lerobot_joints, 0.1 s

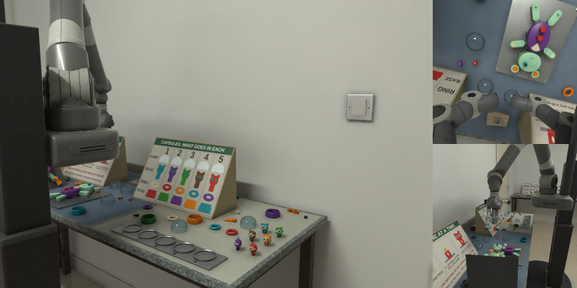R joints -66 30 -17 115 3 41 -77, 363 385 185, 2 1 -100, -29 96 0, 16, tips 0 -21 158, 30 119 162, 0 19 160, -30 125 157. Torso joints 854. Base. Camera -376 -929 441, 73 67 -15, 67 -74 1
{"j1.pos": -66.5, "j2.pos": 30.4, "j3.pos": -17.0, "j4.pos": 115.0, "j5.pos": 3.3, "j6.pos": 41.3, "j7.pos": -77.1, "grip.pos": 10, "thumb_x.pos": 0.0, "thumb_y.pos": -20.6, "thumb_z.pos": 157.6, "index_x.pos": 30.3, "index_y.pos": 119.3, "index_z.pos": 161.7, "middle_x.pos": 0.0, "middle_y.pos": 18.5, "middle_z.pos": 159.8, "ring_x.pos": -30.3, "ring_y.pos": 124.7, "ring_z.pos": 156.9, "t1.pos": 854.2, "forward.pos": 0.0, "left.pos": 0.0, "turn_left.pos": 0.0}

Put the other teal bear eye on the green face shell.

{"j1.pos": -63.2, "j2.pos": 27.1, "j3.pos": -19.5, "j4.pos": 117.2, "j5.pos": 2.8, "j6.pos": 42.0, "j7.pos": -84.4, "grip.pos": 11, "thumb_x.pos": 0.0, "thumb_y.pos": -21.1, "thumb_z.pos": 158.0, "index_x.pos": 30.3, "index_y.pos": 123.5, "index_z.pos": 157.7, "middle_x.pos": 0.0, "middle_y.pos": 18.4, "middle_z.pos": 159.6, "ring_x.pos": -30.3, "ring_y.pos": 124.6, "ring_z.pos": 157.0, "t1.pos": 854.3, "forward.pos": 0.0, "left.pos": 0.0, "turn_left.pos": 0.0}
